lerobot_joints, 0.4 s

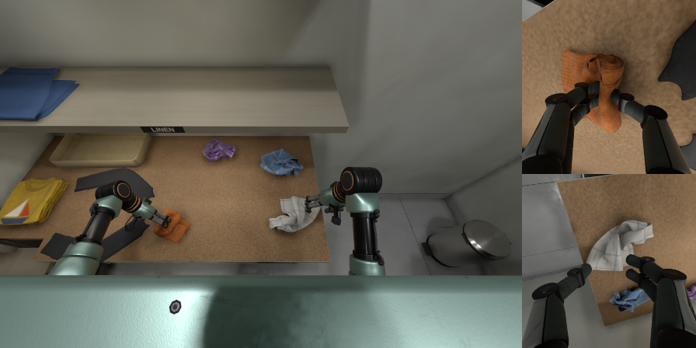R joints -7 1 122 12 -109 -80, 381 -201 972, 9 17 -98, 9 98 18, 49, tips 0 -34 146, 12 32 146, -12 32 146. L joints 0 32 76 48 -85 -117, 379 403 833, -8 -27 -96, 29 91 -28, 10, tips 0 10 144, 12 -18 147, -12 -17 147. Torso joints 871. Base. Head 0 58. Camera 121 1 1618, 53 0 -85, 0 -100 0
{"right_j1.pos": -7.0, "right_j2.pos": 1.2, "right_j3.pos": 121.6, "right_j4.pos": 11.8, "right_j5.pos": -109.1, "right_j6.pos": -79.6, "right_grip.pos": 39, "right_thumb_x.pos": 0.0, "right_thumb_y.pos": -33.9, "right_thumb_z.pos": 145.9, "right_index_x.pos": 11.5, "right_index_y.pos": 31.8, "right_index_z.pos": 146.4, "right_middle_x.pos": -11.5, "right_middle_y.pos": 32.1, "right_middle_z.pos": 146.4, "left_j1.pos": -0.2, "left_j2.pos": 32.2, "left_j3.pos": 75.9, "left_j4.pos": 47.8, "left_j5.pos": -85.1, "left_j6.pos": -117.4, "left_grip.pos": 8, "left_thumb_x.pos": 0.0, "left_thumb_y.pos": 9.8, "left_thumb_z.pos": 144.2, "left_index_x.pos": 11.5, "left_index_y.pos": -17.8, "left_index_z.pos": 146.9, "left_middle_x.pos": -11.5, "left_middle_y.pos": -16.7, "left_middle_z.pos": 147.0, "t1.pos": 870.6, "forward.pos": 0.0, "left.pos": 0.0, "turn_left.pos": 0.0, "pan.pos": 0.0, "tilt.pos": 58.0}

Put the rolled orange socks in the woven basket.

{"right_j1.pos": -7.1, "right_j2.pos": 1.3, "right_j3.pos": 121.7, "right_j4.pos": 11.8, "right_j5.pos": -109.1, "right_j6.pos": -79.5, "right_grip.pos": 39, "right_thumb_x.pos": 0.0, "right_thumb_y.pos": -33.6, "right_thumb_z.pos": 145.9, "right_index_x.pos": 11.5, "right_index_y.pos": 32.2, "right_index_z.pos": 146.2, "right_middle_x.pos": -11.5, "right_middle_y.pos": 32.8, "right_middle_z.pos": 146.1, "left_j1.pos": -5.8, "left_j2.pos": 30.1, "left_j3.pos": 89.1, "left_j4.pos": 32.0, "left_j5.pos": -83.8, "left_j6.pos": -110.6, "left_grip.pos": 0, "left_thumb_x.pos": 0.0, "left_thumb_y.pos": -12.1, "left_thumb_z.pos": 131.3, "left_index_x.pos": 11.5, "left_index_y.pos": 3.8, "left_index_z.pos": 138.2, "left_middle_x.pos": -11.5, "left_middle_y.pos": 5.7, "left_middle_z.pos": 137.4, "t1.pos": 870.6, "forward.pos": 0.0, "left.pos": -0.2, "turn_left.pos": 0.0, "pan.pos": 0.0, "tilt.pos": 57.9}
